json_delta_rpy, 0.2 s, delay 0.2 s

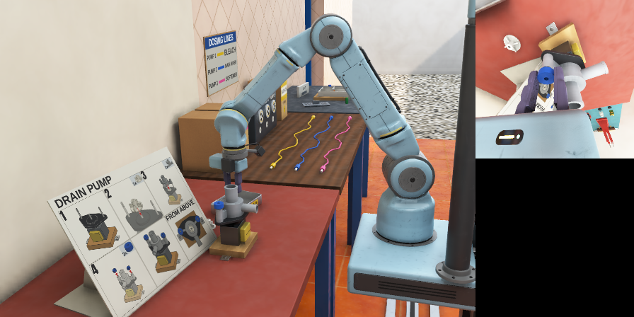R 502 95 153, 0 0 -100, -96 28 0, 24. Base. Camera 51 1283 643, 33 -89 -30, -94 -33 -5

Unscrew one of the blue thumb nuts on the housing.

{"arm": {"position": {"x": 1.3, "y": -4.3, "z": 0.1}, "rotation": {"roll": 0.0, "pitch": -0.2, "yaw": 20.1}, "grip": 0.00}}
